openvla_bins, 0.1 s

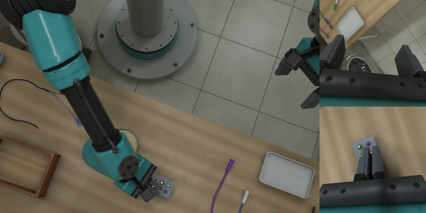R -15 215 883, 61 55 57, -56 81 -18, 4. L 311 -46 755, -29 65 70, -34 -75 56, 94. Camera 947, 1 -22 -98

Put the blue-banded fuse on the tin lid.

128 128 126 128 128 128 16 128 128 128 128 128 128 255
